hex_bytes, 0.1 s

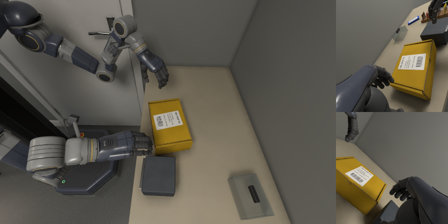R -86 475 203, 41 90 14, 85 -44 29, 60, tips 15 9 124, 21 84 126, 4 84 125, -13 85 121, -28 87 109. L -47 456 497, 8 99 -6, -83 10 56, 60, tips 15 -9 124, 21 -84 125, 4 -85 125, -13 -85 122, -28 -87 109. Base. Camera 615, 3 80 60, 100 -3 0

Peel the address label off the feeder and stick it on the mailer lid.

8068037FA7FC8047F76048008008008008008008008008008008008008008008007C48917D78257F17BA601800800800800800800800800800800800800800800800800800800
